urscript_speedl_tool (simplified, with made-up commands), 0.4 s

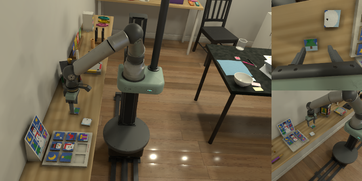R -255 892 925, 0 100 -1, -4 -1 -100, 66. Base. Camera 1799, 6 63 78, 100 -10 0

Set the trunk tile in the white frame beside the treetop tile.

speedl(in_tool([-0.006, -0.046, 0.035, 0.00, 0.00, 0.01]), a=5)
rq_move(103)
set_base([0.000, 0.000, 0.000])
